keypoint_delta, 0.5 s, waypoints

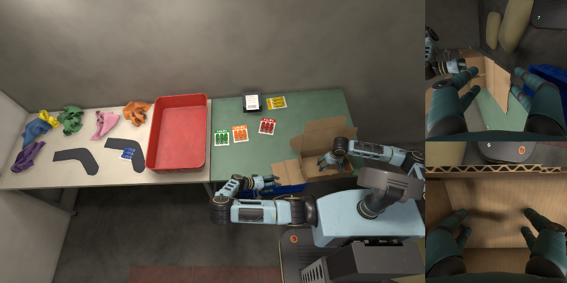R 441 1374 609, 0 100 0, -99 0 -11, 92, tips 18 -55 131, 19 54 131, -19 54 131, -19 -54 131. L 131 1342 505, 87 48 10, -48 88 -5, 58, tips 18 37 131, 19 -37 131, -19 -37 131, -19 37 131. Base. Camera 1390, -13 85 51, 99 15 0

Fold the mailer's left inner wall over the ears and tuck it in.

R500512500506499499497501499t500500501i500503500m500501500r500499501 L513522504497505499502498500t500500500i500500500m500500500r500500500
